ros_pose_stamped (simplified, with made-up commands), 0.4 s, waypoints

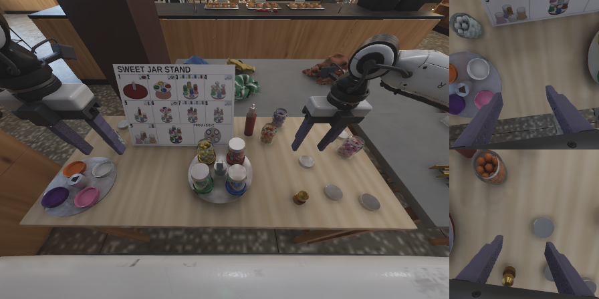R 442 -267 122, 0 1 -100, 0 -100 -1, 74. L 380 315 189, 0 0 -100, 1 -100 0, 76. Base. Head 0 53. Camera 144 0 496, 60 0 -80, 0 -100 0
right_pose: {position: {x: 0.4421, y: -0.2669, z: 0.1224}, orientation: {x: -1.000, y: -0.002, z: 0.000, w: 0.005}}
right_gripper: {position: 0.0737}
left_pose: {position: {x: 0.3803, y: 0.3147, z: 0.1888}, orientation: {x: 1.000, y: 0.003, z: 0.001, w: 0.000}}
left_gripper: {position: 0.0758}
base: {forward: 0.0000, left: 0.0000, turn_left: 0.000}
head: {pan: 0.001, tilt: 0.921}

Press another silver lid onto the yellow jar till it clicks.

right_pose: {position: {x: 0.4545, y: -0.3125, z: 0.0531}, orientation: {x: -1.000, y: -0.002, z: 0.000, w: 0.001}}
left_pose: {position: {x: 0.3803, y: 0.3148, z: 0.1887}, orientation: {x: 1.000, y: 0.003, z: 0.001, w: 0.000}}
base: {forward: -0.0002, left: 0.0000, turn_left: 0.000}
